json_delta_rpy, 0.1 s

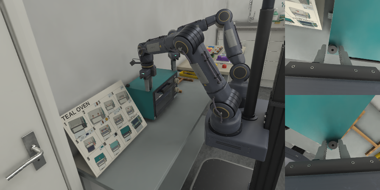R 479 -176 192, 0 0 -100, 62 -79 0, 29. L 480 164 193, 0 0 -100, 8 -100 0, 33. Base. Camera -62 1040 667, 50 -74 -45, -85 -52 -9

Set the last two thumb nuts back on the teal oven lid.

{"right": {"grip": 0.35}, "left": {"grip": 0.35}}
